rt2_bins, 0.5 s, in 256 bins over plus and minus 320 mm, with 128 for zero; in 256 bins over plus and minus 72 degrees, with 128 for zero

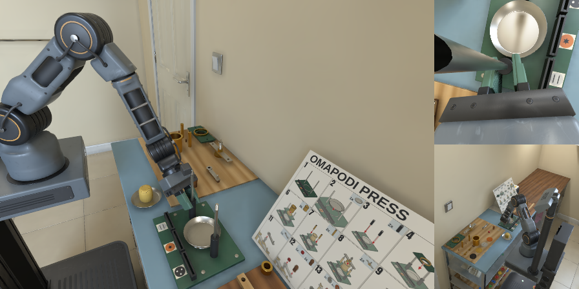R 445 -290 65, 24 -66 -71, -94 -34 0, 20. Base. Camera 251 -761 557, 44 75 -49, 88 -48 5

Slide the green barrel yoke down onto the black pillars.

0 128 128 128 128 128 128 169 128 128 128
